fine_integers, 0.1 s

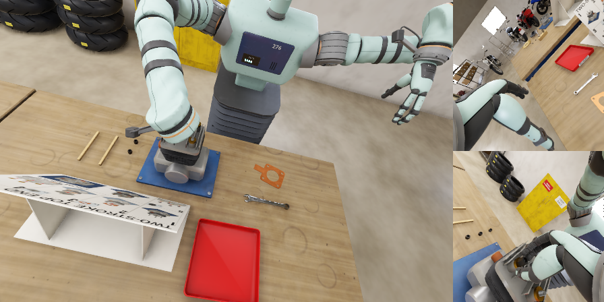R 516 -224 228, -7 -2 -100, -96 -26 8, 22, tips 12 22 105, 20 56 105, 6 57 105. L 391 330 397, 0 0 -100, -100 0 0, 81, tips 13 10 103, 18 -89 104, 3 -90 105. Base. Camera 868 -106 665, -60 8 -79, -14 97 20
51591,-22382,22795,24408,-18769,-705,2225,1241,2164,10467,1986,5630,10519,573,5667,10537,39128,32978,39674,22209,-22201,-19,8060,1272,1031,10332,1783,-8903,10426,340,-8952,10525,0,0,0

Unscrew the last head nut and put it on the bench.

51603,-22431,22692,19214,-23570,-1861,2200,1251,2118,10465,1985,5610,10530,574,5662,10538,39134,32970,39674,22202,-22197,-18,8060,1270,1031,10332,1783,-8903,10426,340,-8952,10525,1,5,-1
